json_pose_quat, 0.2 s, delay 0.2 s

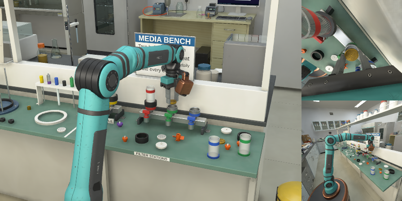R 750 -127 139, 0 0 -100, 85 -53 0, 40. Camera -781 -561 796, 87 31 -38, 33 -94 -1
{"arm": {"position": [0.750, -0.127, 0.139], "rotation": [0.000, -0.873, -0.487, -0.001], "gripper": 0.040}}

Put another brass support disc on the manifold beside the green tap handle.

{"arm": {"position": [0.750, -0.128, 0.117], "gripper": 0.035}}
